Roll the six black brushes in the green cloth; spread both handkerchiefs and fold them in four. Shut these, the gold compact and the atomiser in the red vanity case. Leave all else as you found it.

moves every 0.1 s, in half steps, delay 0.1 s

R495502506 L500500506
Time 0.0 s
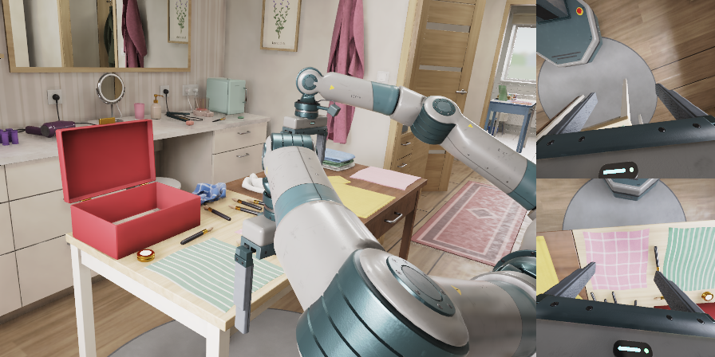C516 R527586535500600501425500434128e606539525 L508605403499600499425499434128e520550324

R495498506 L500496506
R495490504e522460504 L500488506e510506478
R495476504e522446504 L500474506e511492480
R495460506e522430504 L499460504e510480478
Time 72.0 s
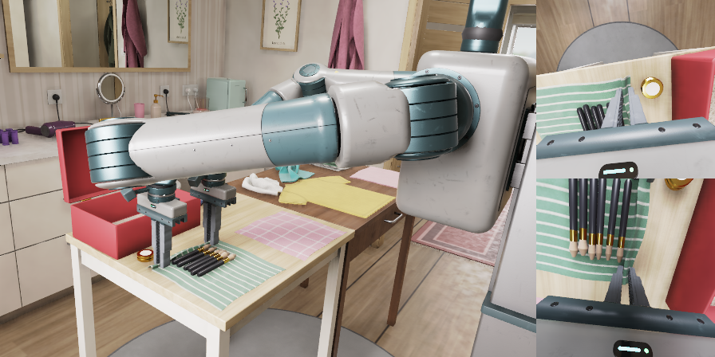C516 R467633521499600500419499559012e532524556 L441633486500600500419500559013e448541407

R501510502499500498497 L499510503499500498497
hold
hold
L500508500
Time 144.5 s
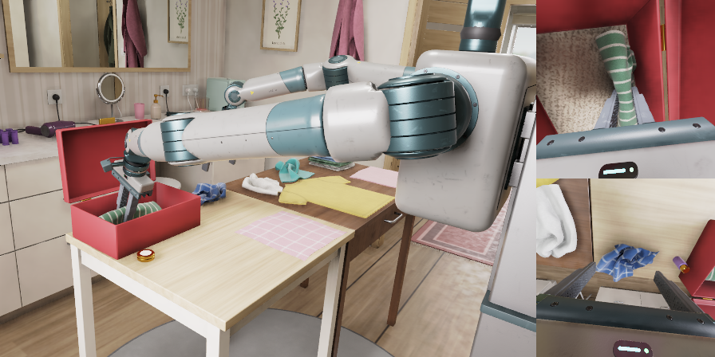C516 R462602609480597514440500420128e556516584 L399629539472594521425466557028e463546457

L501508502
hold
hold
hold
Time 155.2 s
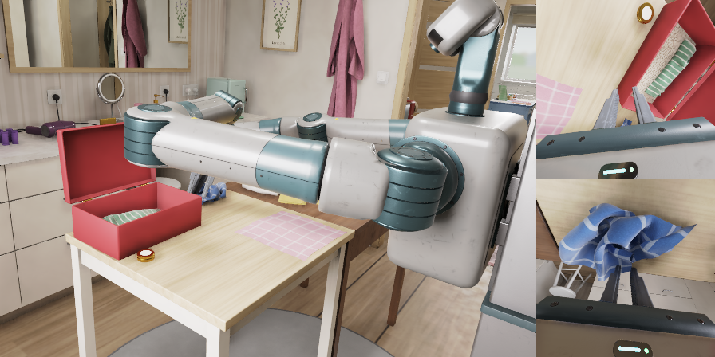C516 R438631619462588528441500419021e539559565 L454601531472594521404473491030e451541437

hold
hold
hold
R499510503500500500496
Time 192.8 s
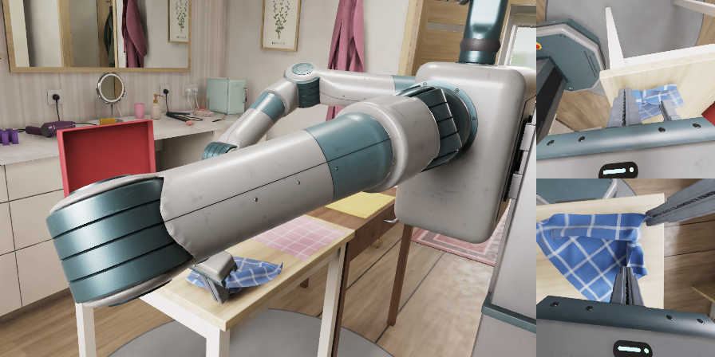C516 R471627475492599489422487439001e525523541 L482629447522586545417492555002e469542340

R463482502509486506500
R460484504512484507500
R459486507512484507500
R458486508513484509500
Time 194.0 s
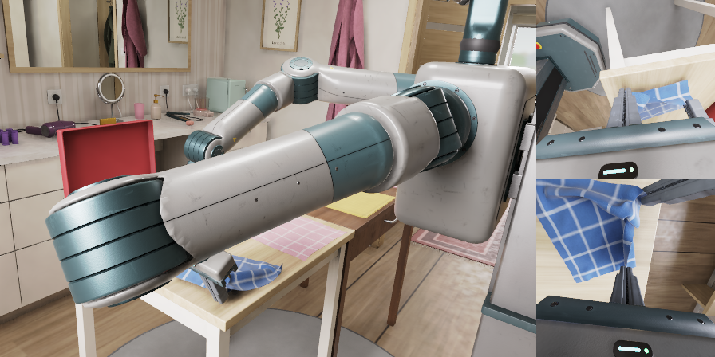C516 R458621476486599499434491425001e522519533 L482629447522586545417492555002e469542340

hold
R497504502 L501502502499498498500
R491504504501498502500 L500500500498496497500
R487504506 L502500499497494495500
R485504507502498503500 L502498499497492495500
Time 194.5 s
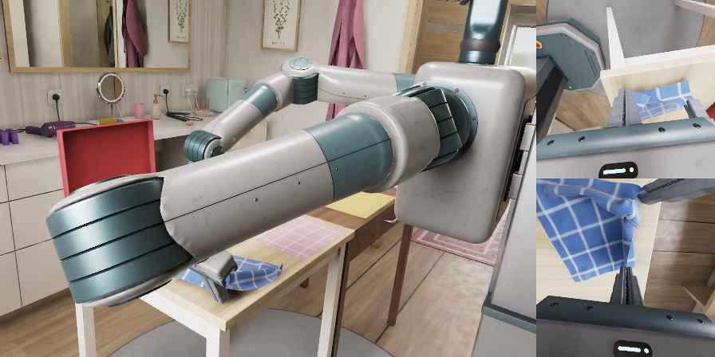C516 R457621476486599500435491425001e522520532 L482629447523586545416494554002e469542340

R485504507502496503500 L503498501497492495500
R484504505503496505500 L503498501496490493500
R484502505503496505500 L503498501496490493500
R484504505 L502498499496490493500
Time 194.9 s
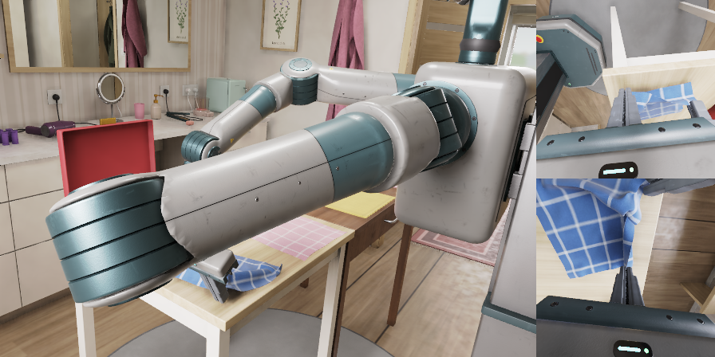C516 R455621476484599501436490424001e521520532 L482629447523587544414497550002e469542340

R483504506503496505500e495512484 L503498498496492493500
R484504505e495516484 L503498498496492493500
R484504505505496504500e495520484 L502498499496492493500
R484504505e495514482 L503498501496490493500
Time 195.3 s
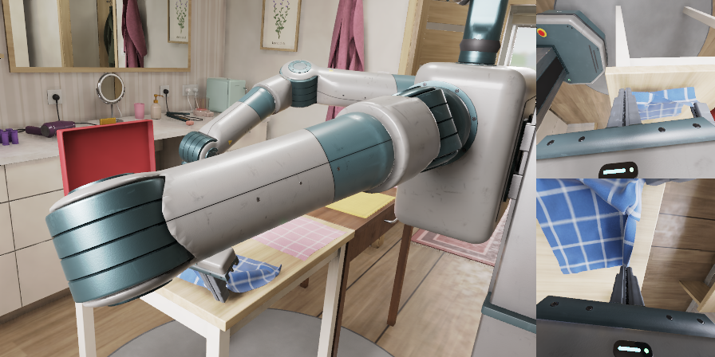C516 R452622477482598502438490422001e521521531 L482628446524587544411502546002e469541339

R484502505503496505500e493508481 L503498501497490492500
R484506505503496505500e495502477 L504502500496490493500e509494487
R484506505 L502500499496490493500
R484506505502498503500 L502500499496492493500
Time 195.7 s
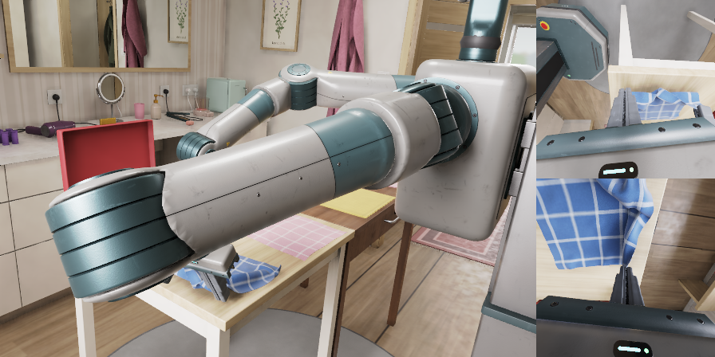C516 R450622477480598504440491421001e521523530 L483627446525587543409506541002e469540339

R483504506502498503500 L502498499496492493500
R483504506502498503500 L502500499496492493500
R485506507502500503500e493512481 L502500499496492493500
R486508504502500503500e494518480 L503500501496492493500
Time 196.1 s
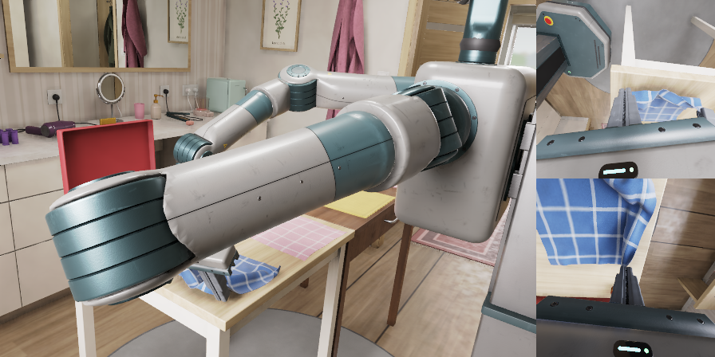C516 R447622478478597505441491420001e520524529 L483627445526587543407510536002e470541339

R486508504502500503500e496518483 L503500501496492493500
R486508504502500503500e494518480 L503500501496492493500
R486508504502500503500e494520480 L502502499496492493500
R486508504502500503500e497512481 L502502499496492493500
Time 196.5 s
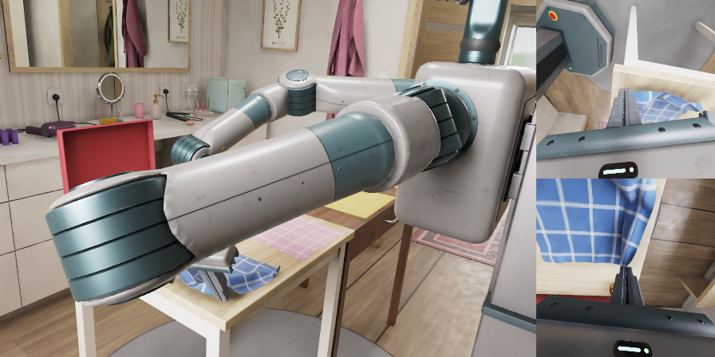C516 R445623478476597507441491420001e520527528 L483626445527587542406514532002e470541339

R486508504 L502502499495492492500
R486510504502500503500 L503502501493492493500
R488510503 L503502501494494494500
R489508505 L501502502495494496500
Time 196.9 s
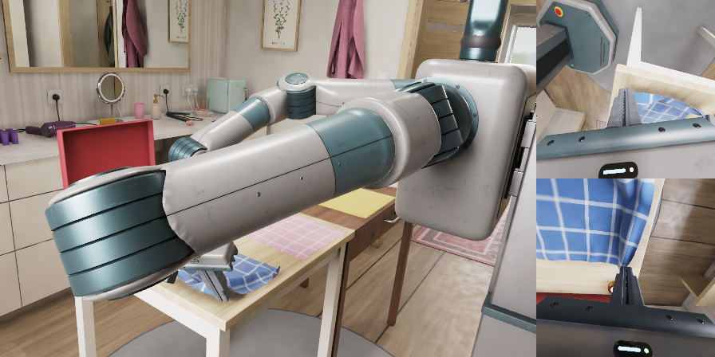C516 R442624479475597508441491420001e520529527 L484626444529587541406519527002e469540339

hold
L501502502499498498500
hold
hold
hold
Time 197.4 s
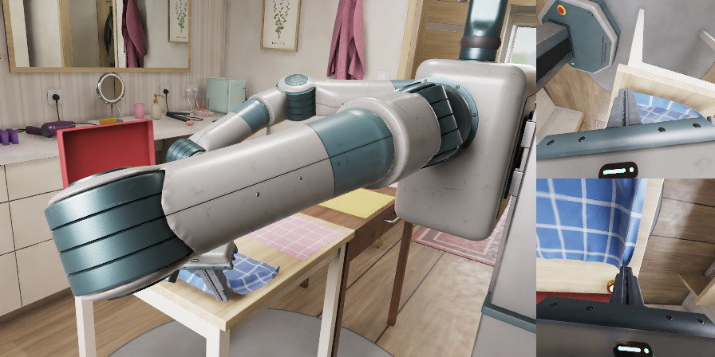C516 R441624479475596508441491420001e520530526 L484626444530587540405521525002e469540339

R499504503
R497506502 L500504500
R497508502 L500506500
R494510502 L499510498
R492512503 L499510498
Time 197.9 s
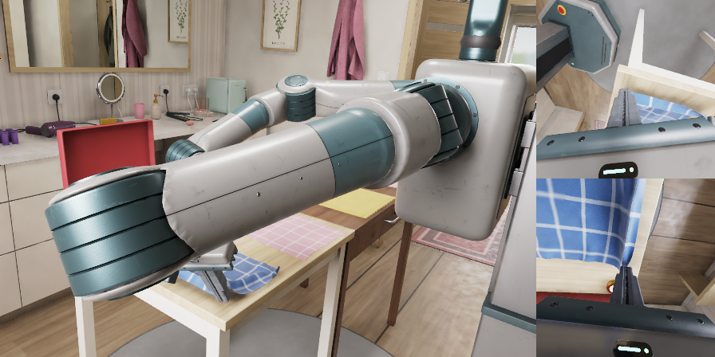C516 R441625479475596508441491420001e520530525 L484626443530587540405521524002e469540339

R491514504 L501512497
R491514504 L501512497
R491514504 L501512497
R491512504 L501510497
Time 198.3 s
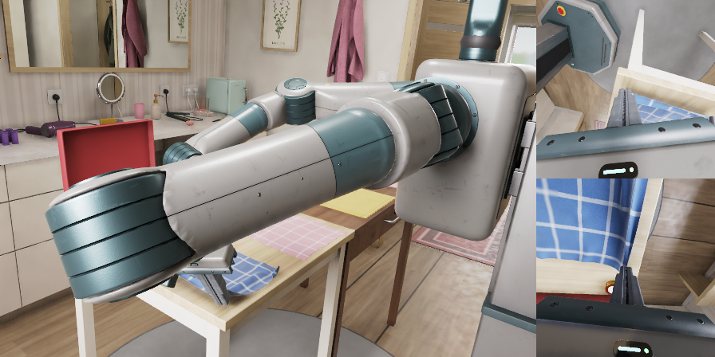C516 R439627479475596508441491420001e520532524 L483628443529587540405521524002e470540339

R491512504 L502510496
R490512506 L502510496
R491512508
R502502503500500500500 L500502504500500500500
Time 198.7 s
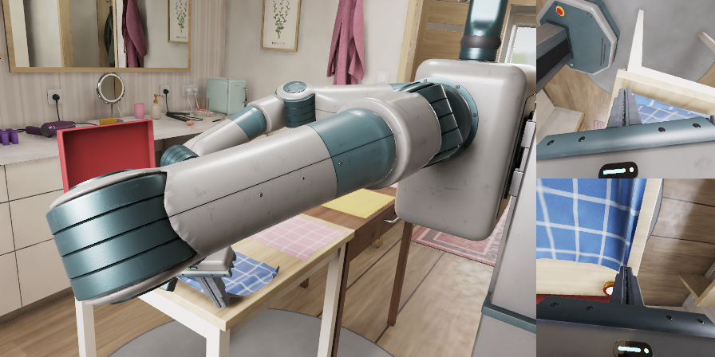C516 R438629479475597508441491420001e519534522 L483629442529587541405520524002e470540338

R502496503501500502500 L502500503
hold
hold
hold
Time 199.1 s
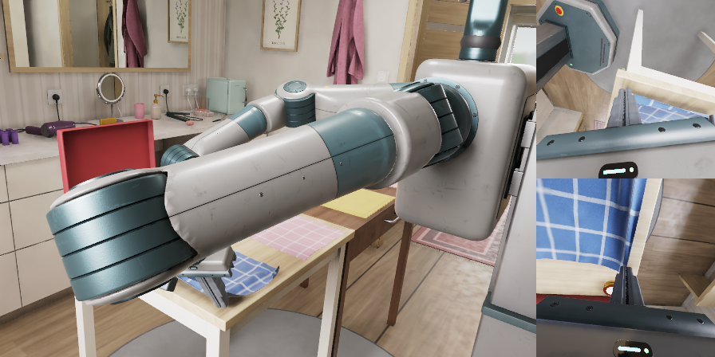C516 R439628478475596508441491420001e519534522 L483629442529587541405520524002e470540338

R499504506
hold
L503504501498502497500
R498506504499500503500 L503506501
R497508502 L502508499
R497512502 L499510498
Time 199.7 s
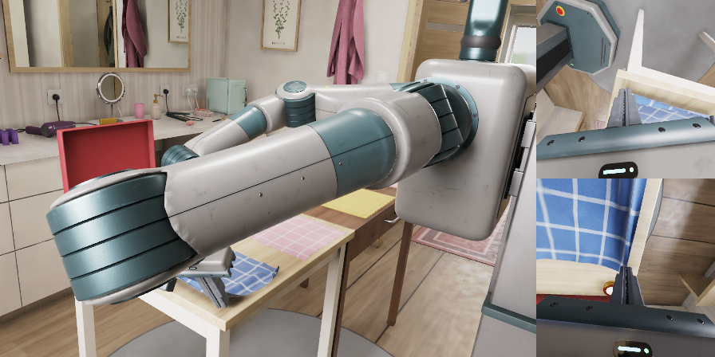C516 R438628478474596508441491420001e519534522 L483629442530586541405521525002e470540338

R496514500499500503500 L498512497
R496514500 L497512495
R496512500 L500512496
R496510500499500503500e497516485 L501510497
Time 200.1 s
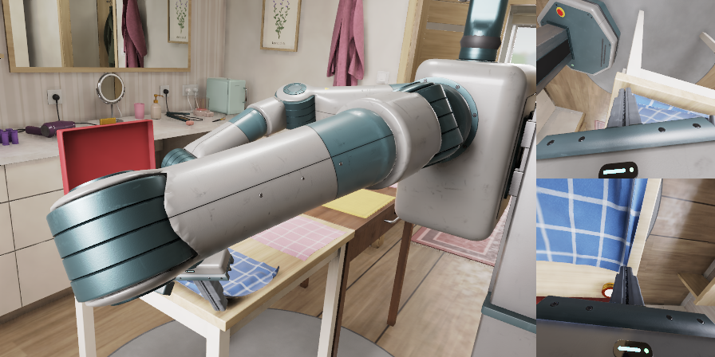C516 R438630478474596507441490420001e519535522 L482630441530586541405521525002e470540338

R497508502
hold
hold
hold
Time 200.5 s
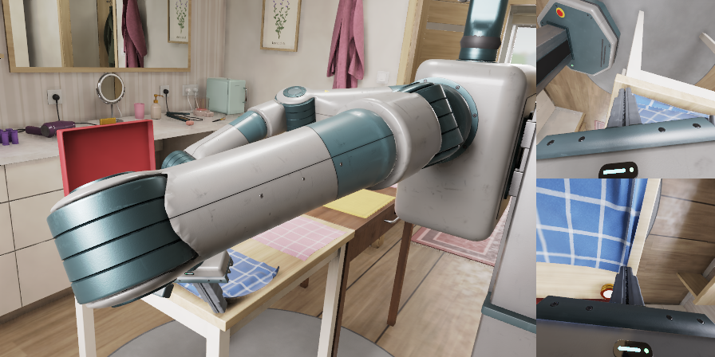C516 R438631477473596507441489420001e520537522 L482631441530586541405521525002e470541338

R499502506501502502514 L501502502498500501514
hold
hold
R501504502500500500500
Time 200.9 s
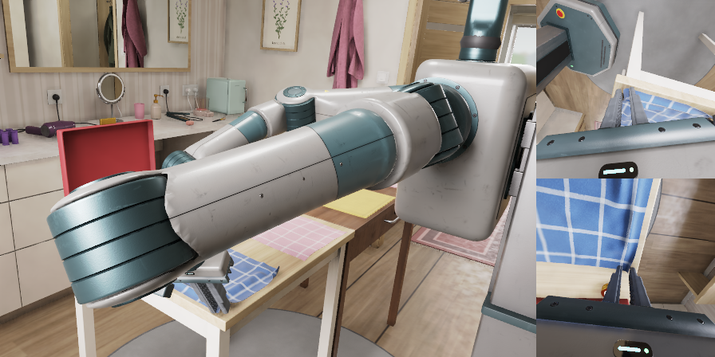C516 R438631478473596508440489420015e520537522 L482631441529587540405521524016e470541338

R501502502
R501498502 L498498501
R501490502 L496490498
R503478501 L493480493
R504470500 L491472489
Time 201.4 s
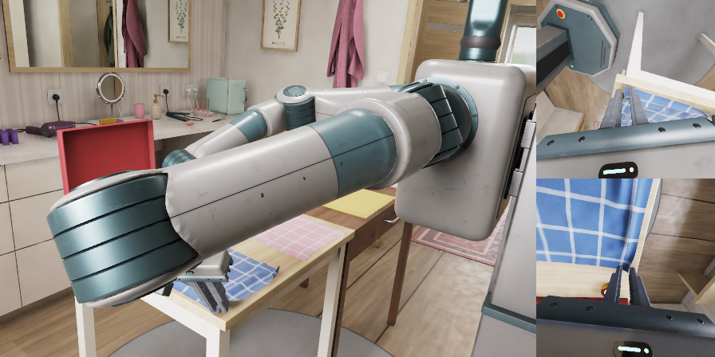C516 R438630478473596508441490420015e520536522 L482630440529587540405521524016e471540338

R510466501 L486466490
R515466505499500498504 L483464492
R543468515498504494500 L477466498496506505500
R575468528496508491504 L473468503492512510503
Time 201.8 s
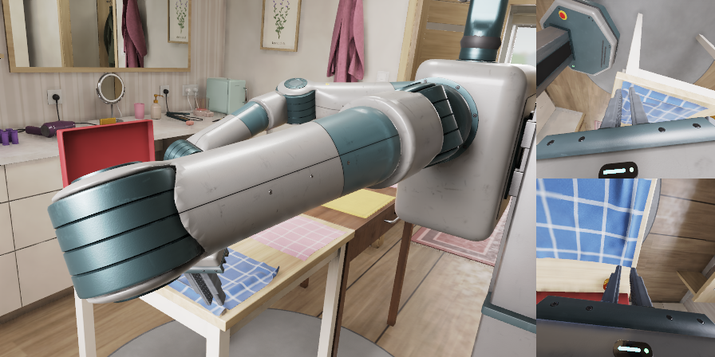C516 R439624477473596508440490420020e520532524 L479624438529587540405521524016e472537335

R604470540496512486500 L468470509489518516500
R620476546496514483504 L465470516486520519500
R627480549495514482500 L464472518485522521500
R628482551495514482503 L461476518485520521503
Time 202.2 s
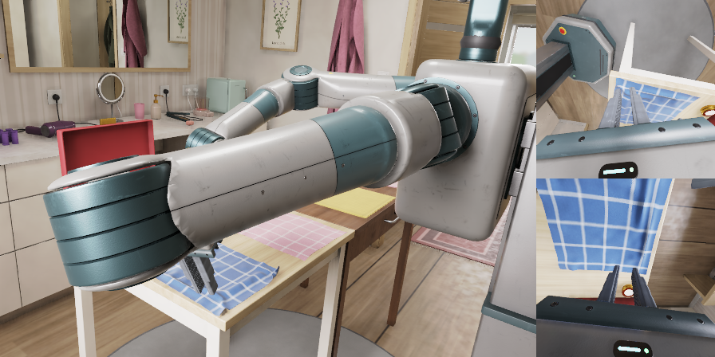C516 R456619483480598507435492425026e523525537 L474619439525591532407514533019e470537338

R630484547495514482500 L463478519485520521500
R632486543495514482503 L464480521485520521500
R637494531495518482500 L460480526484522520500
R636504519492520484500 L456480531484524520500
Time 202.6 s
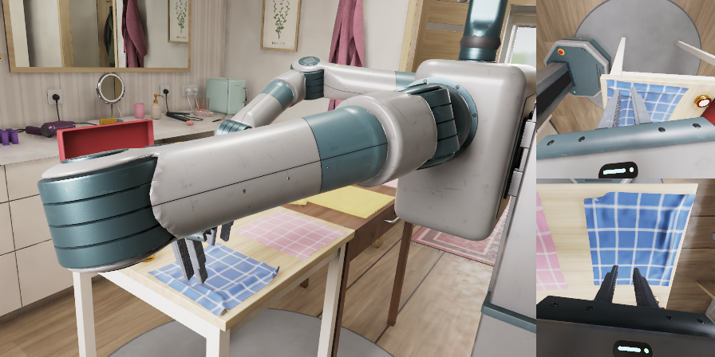C516 R477616490489599506429496430032e529519551 L468614442517596522410506543022e465537345

R637512510491524487500e525490543 L453482537483524518500e461494565
R634518502492524488503 L454486539483524518500e462490567
R618518498494522490500 L460490538484520515500e468494561
R595518496495516492500 L469494529487516513500e477494546
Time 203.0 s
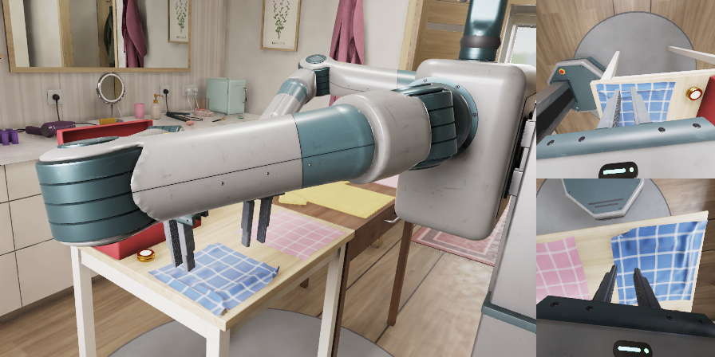C516 R499617491496600503420498440035e535517561 L461611448509599512416501555022e458537357

R560512497496510493500 L480496520
L489500512496504505500
L496502505
hold
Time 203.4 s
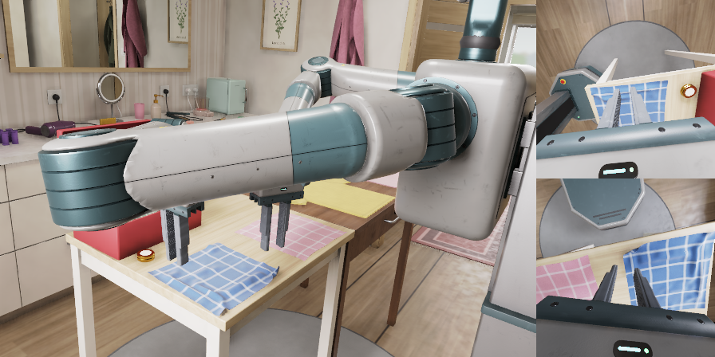C516 R509618490499600501417499445035e537519564 L457610451505600507419500559022e455537364

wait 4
L499504503
hold
hold
R503506498502496503500
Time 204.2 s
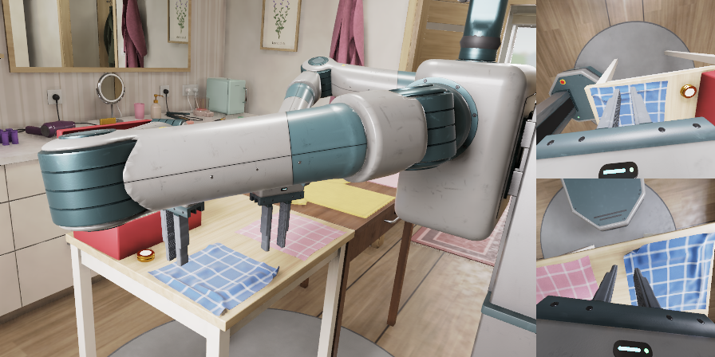C516 R509618490499600500417500445035e538519564 L457611451505600507419500559022e454537364

R506510494507490507500
R510514486512482511500
R511516481517476515497
R514518477521472518500
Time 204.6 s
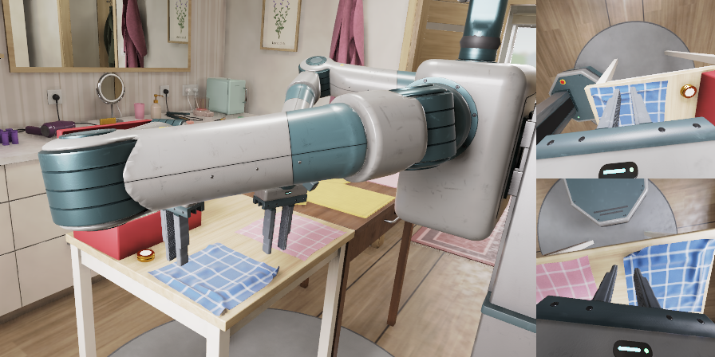C516 R510619488495600505420499440035e536518562 L457611451505600507419500559022e454537364

R515518476522472519500
R515520476522470519500
R514520474522470519500
R515520476522470519500
